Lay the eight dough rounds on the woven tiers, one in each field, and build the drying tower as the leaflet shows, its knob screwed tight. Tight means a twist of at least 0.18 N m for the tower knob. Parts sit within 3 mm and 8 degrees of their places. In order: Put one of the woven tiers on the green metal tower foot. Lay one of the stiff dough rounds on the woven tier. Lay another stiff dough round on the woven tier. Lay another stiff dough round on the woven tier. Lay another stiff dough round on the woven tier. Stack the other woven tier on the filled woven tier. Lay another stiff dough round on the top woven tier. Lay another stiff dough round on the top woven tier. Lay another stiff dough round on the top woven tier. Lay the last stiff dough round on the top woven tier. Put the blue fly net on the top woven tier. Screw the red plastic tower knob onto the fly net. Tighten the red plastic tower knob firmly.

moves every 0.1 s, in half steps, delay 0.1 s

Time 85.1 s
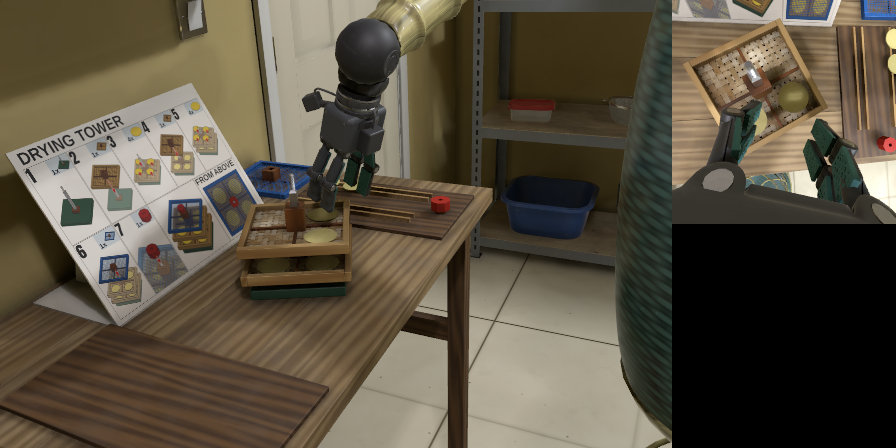C525 R496604497479595522572500569067e595514561

R513522603485498481500e557530522
R509524601485498481500e543532517
R508524602484498482500e535528513
R507524605484498482500e529526511
R508524602485496484500e519526508
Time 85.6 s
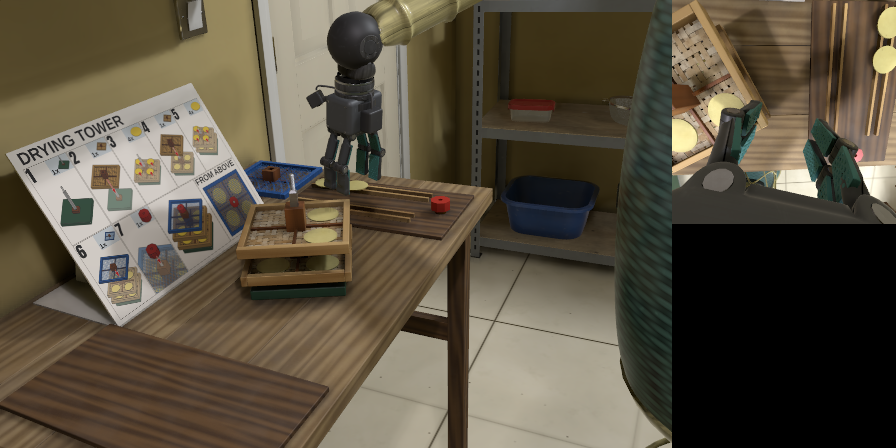C525 R500610524494600506570500571067e611522567

R507522601485496484500e510528507
R508522602485498484500e499530506
R507524601487498483500e490528503
R505524602487498483500e483524501
R505526599485498484500e472526499
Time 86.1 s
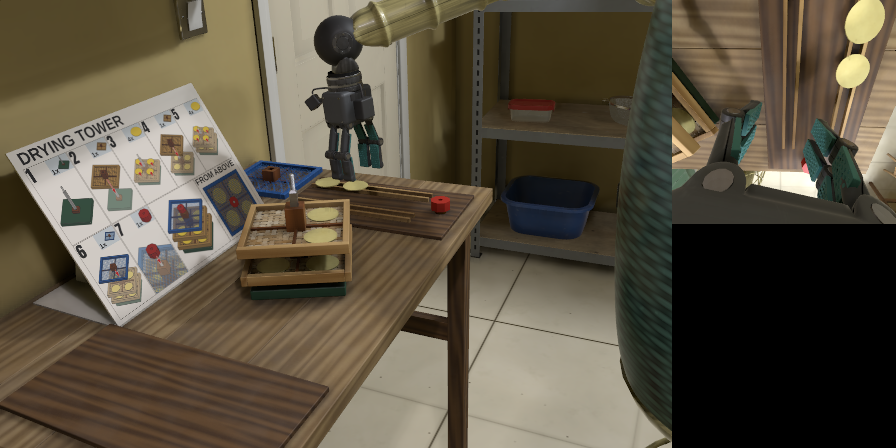C525 R502616552510599491568500573067e613530568

R506528596485496484500e468528497
R507532588488496484500e459532496
R503534563490498487500
R500534536496498491500
R501524514499500496500
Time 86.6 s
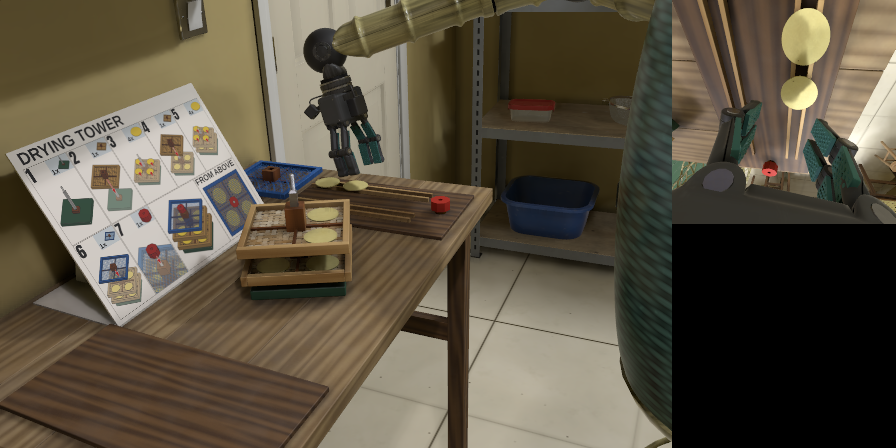C525 R503624576523595478566501575067e604538568

R500508503502500499500
hold
hold
R499500498
hold
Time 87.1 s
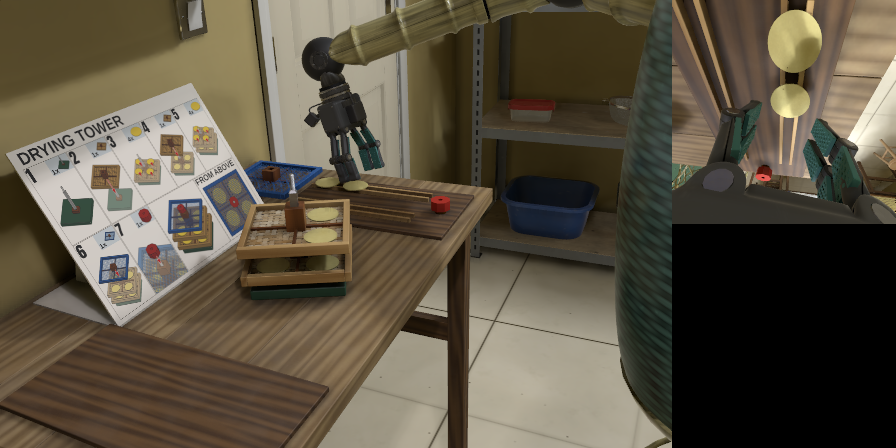C525 R503628578525594477566500575067e602539567

hold
R497512500
R496524501
R497528500
R497522500
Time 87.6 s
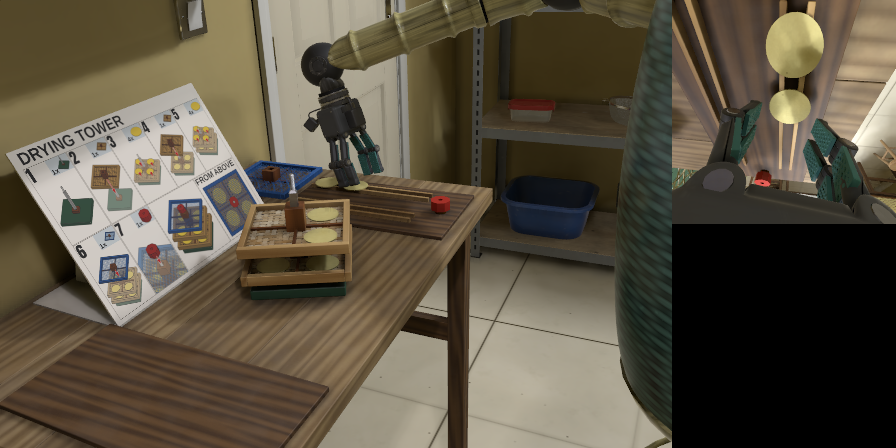C525 R503631578526594477566500575067e600540567

R499510498e496512501
hold
hold
R500498500500500500483
hold
